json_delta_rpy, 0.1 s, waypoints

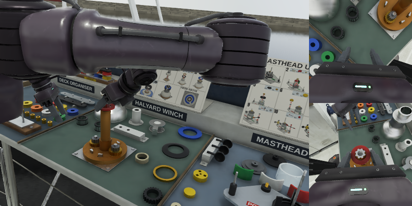R 432 -71 187, 9 70 -71, 99 -12 0, 61. L 432 154 82, 26 -33 -91, -79 -61 0, 61. Base. Camera -148 -561 501, 82 44 -37, 50 -86 8

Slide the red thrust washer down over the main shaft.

{"right": {"position": {"x": -0.3, "y": -0.4, "z": -5.6}, "rotation": {"roll": 0.4, "pitch": -0.2, "yaw": 0.1}, "grip": 0.47}, "left": {"position": {"x": 0.8, "y": 0.1, "z": -0.5}, "rotation": {"roll": -0.4, "pitch": 0.1, "yaw": -0.4}}, "base": {"forward": 0.3, "left": 0.2, "turn_left": 0.0}}
